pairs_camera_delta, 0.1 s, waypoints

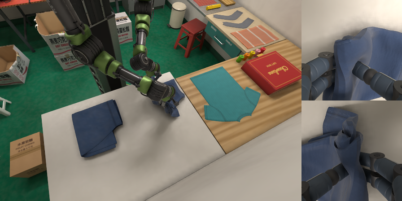R 97 15 845, 7 45 89, -77 59 -23, 4, tips 0 -9 141, 12 11 144, -12 12 145. L 21 -127 923, 7 44 89, 88 -45 15, 3, tips 0 7 141, 12 -12 145, -12 -13 145. Base. Camera 865, 5 -50 -87

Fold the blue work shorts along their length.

R: position x=-33 y=+23 z=+8 rotation rx=+1.0 ry=+1.5 rz=-0.6 grip=-4 thumb thumb_x=+0 thumb_y=+20 thumb_z=-11 index index_x=+0 index_y=-18 index_z=-9 middle middle_x=+0 middle_y=-21 middle_z=-10 | L: position x=-34 y=+21 z=+9 rotation rx=+0.8 ry=+1.5 rz=-0.9 grip=-3 thumb thumb_x=+0 thumb_y=-18 thumb_z=-11 index index_x=+0 index_y=+19 index_z=-9 middle middle_x=+0 middle_y=+21 middle_z=-9 | base forward=+0 left=+0 turn_left=+0.0
